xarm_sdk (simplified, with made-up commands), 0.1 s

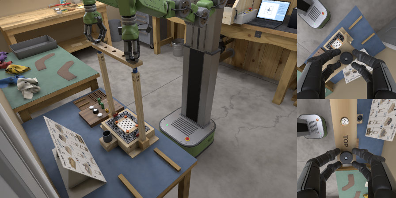R 682 -118 1266, 0 0 -100, 100 -2 0, 26, tips 19 -21 146, 18 21 146, -18 21 146, -18 -21 146. L 682 207 1265, 0 0 -100, 70 71 0, 26, tips 18 21 147, 18 -22 147, -18 -21 147, -18 21 147. Base. Camera 1172 916 1663, -50 -63 -60, -75 65 -6
right.set_servo_cartesian([682.5, -117.8, 1266.4, 179.9, 0.0, 89.0])
right.set_gripper_position(175)
right.move_thumb(18.8, -21.3, 146.2)
right.move_index(18.4, 20.7, 146.4)
right.move_middle(-18.4, 20.9, 146.0)
right.move_ring(-18.4, -21.0, 146.0)
left.set_servo_cartesian([681.9, 207.5, 1265.3, -179.9, 0.2, 135.4])
left.set_gripper_position(178)
left.move_thumb(18.1, 20.8, 146.9)
left.move_index(18.4, -21.6, 146.8)
left.move_middle(-18.4, -21.4, 146.9)
left.move_ring(-18.4, 21.1, 146.8)
base.move(0.0, 0.0, 0.0)

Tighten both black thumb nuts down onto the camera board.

right.set_servo_cartesian([682.3, -117.5, 1265.7, 179.9, 0.0, 117.5])
right.move_thumb(18.8, -20.7, 146.2)
right.move_index(18.4, 20.0, 146.3)
right.move_middle(-18.4, 21.5, 146.0)
right.move_ring(-18.4, -20.7, 146.1)
left.set_servo_cartesian([681.9, 207.6, 1264.8, -179.9, 0.2, 163.9])
left.set_gripper_position(176)
left.move_thumb(18.1, 20.7, 146.9)
left.move_index(18.4, -21.3, 146.7)
left.move_middle(-18.4, -21.1, 146.8)
left.move_ring(-18.4, 21.0, 146.6)
base.move(-0.1, 0.1, 0.0)
